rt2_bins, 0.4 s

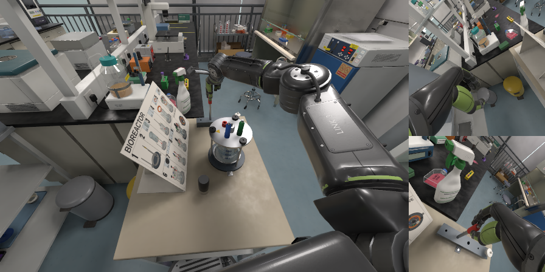R 726 -215 184, 2 0 -100, 98 -18 2, 11, tips 15 35 124, 23 61 125, 6 62 125, -9 41 57, -21 41 52. L 424 387 425, 0 1 -100, -100 0 0, 32, tips 15 -23 124, 21 -71 125, 4 -70 125, -12 -71 121, -27 -72 109. Base. Head -15 46. Camera 102 -20 581, 67 -18 -72, -26 -97 0

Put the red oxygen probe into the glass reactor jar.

0 116 128 173 128 128 128 255 128 131 127 128 128 128 128 127 128 127 129 128 128 128 127 128 128 128 128 128 128 170 128 128 128 128 128 128 128 128 128 128 128 128 128 128 128 128 128 128 128 128
